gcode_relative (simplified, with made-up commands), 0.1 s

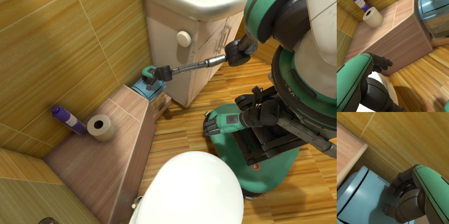R 493 -484 418, 7 -19 -98, 52 -83 20, 22, tips 15 28 125, 21 65 125, 4 66 126, -12 66 121, -27 68 109. L 280 -46 551, 0 1 -100, -90 44 0, 96, tips 15 12 123, 21 -106 124, 4 -106 125, -13 -107 122, -28 -104 102. Camera 556 139 1225, -12 -43 -89, -95 32 -2

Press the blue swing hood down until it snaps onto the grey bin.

T1 G91 G1 X0.4 Y-0.8 Z-0.3 A0.0 B0.0 C0.0 S22.3
